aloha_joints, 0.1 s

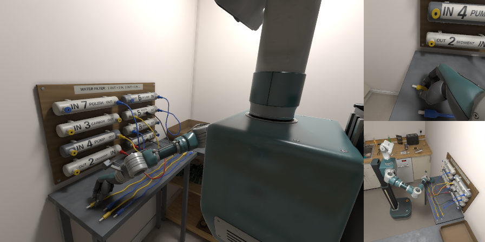R joints 67 29 -93 96 28 -45 105, 580 84 18, 3 54 -84, 100 -7 -1, 2, tips 16 35 124, 16 58 126, 6 45 64, -10 43 57, -22 42 52. Torso joints 692. Base. Camera 6 312 505, 58 -77 -27, -79 -61 5
[1.162, 0.501, -1.624, 1.671, 0.490, -0.790, 1.835, 0.02, 0.016, 0.035, 0.124, 0.016, 0.058, 0.126, 0.006, 0.045, 0.064, -0.010, 0.043, 0.057, -0.022, 0.042, 0.052, 0.692, 0.000, 0.000, 0.000]

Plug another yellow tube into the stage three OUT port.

[1.172, 0.507, -1.611, 1.695, 0.494, -0.819, 1.842, 0.00, 0.017, 0.045, 0.121, 0.018, 0.049, 0.122, 0.006, 0.045, 0.063, -0.010, 0.044, 0.056, -0.022, 0.042, 0.051, 0.692, 0.000, 0.000, 0.000]
